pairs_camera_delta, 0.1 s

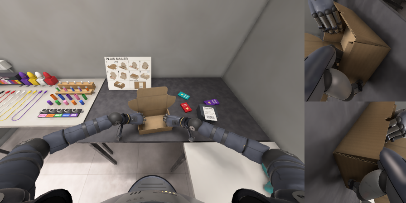R 123 131 750, -6 -14 99, -99 16 -4, 4, tips 16 39 122, 19 58 125, 3 58 124, -13 57 121, -27 56 108. L -95 147 734, 0 23 97, -100 4 -1, 17, tips 15 -35 122, 21 -68 125, 4 -66 124, -12 -63 121, -28 -65 110. Base. Head 0 48. Camera 673, 0 -67 -74

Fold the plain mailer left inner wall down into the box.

R: position x=+4 y=+6 z=+9 rotation rx=+2.4 ry=-0.1 rz=-0.4 grip=-4 thumb thumb_x=+4 thumb_y=+26 thumb_z=-13 index index_x=+0 index_y=-17 index_z=-7 middle middle_x=+1 middle_y=-6 middle_z=-3 ring ring_x=+0 ring_y=-2 ring_z=-1 little little_x=+0 little_y=-1 little_z=+0 | L: position x=-1 y=+0 z=+3 rotation rx=-0.4 ry=-0.3 rz=+0.0 grip=-17 thumb thumb_x=+2 thumb_y=-13 thumb_z=-4 index index_x=-1 index_y=+14 index_z=-3 middle middle_x=+0 middle_y=+4 middle_z=-1 ring ring_x=+0 ring_y=+0 ring_z=+0 little little_x=+0 little_y=+1 little_z=+0 | base forward=+0 left=+0 turn_left=+0.0
